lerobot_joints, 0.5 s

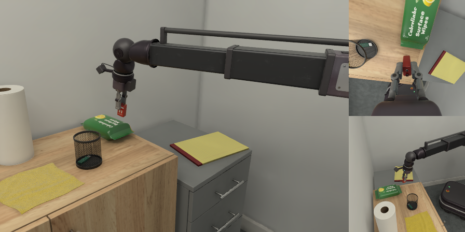R joints -65 203 203 -8 -78 2, 472 825 281, 21 13 -97, 88 -46 13, 17. Torso joints 650. Camera -459 676 601, 93 -4 -36, -3 -100 3
{"j1.pos": -64.5, "j2.pos": 202.9, "j3.pos": 202.9, "j4.pos": -7.7, "j5.pos": -78.2, "j6.pos": 2.3, "grip.pos": 24, "t1.pos": 650.4}

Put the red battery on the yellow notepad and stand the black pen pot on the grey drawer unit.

{"j1.pos": -56.8, "j2.pos": 169.8, "j3.pos": 169.8, "j4.pos": -7.3, "j5.pos": -70.6, "j6.pos": 0.9, "grip.pos": 14, "t1.pos": 649.8}
